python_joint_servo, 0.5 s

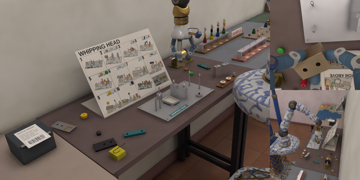R joints -49 22 -38 112 17 52 -54, 452 118 140, 0 0 -100, 56 83 0, 35, tips 0 -25 146, 22 13 145, -22 14 146. Torso joints 501. Base. Camera -257 1056 581, 66 -60 -45, -70 -71 -9
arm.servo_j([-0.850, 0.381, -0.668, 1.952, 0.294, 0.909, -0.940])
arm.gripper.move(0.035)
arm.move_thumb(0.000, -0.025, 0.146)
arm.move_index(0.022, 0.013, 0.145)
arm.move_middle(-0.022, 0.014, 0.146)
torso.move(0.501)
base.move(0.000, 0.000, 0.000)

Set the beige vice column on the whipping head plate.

arm.servo_j([-1.116, 0.453, -0.665, 1.852, 0.345, 0.955, -0.452])
arm.gripper.move(0.020)
arm.move_thumb(0.000, -0.009, 0.139)
arm.move_index(0.005, 0.003, 0.136)
arm.move_middle(-0.003, 0.000, 0.136)
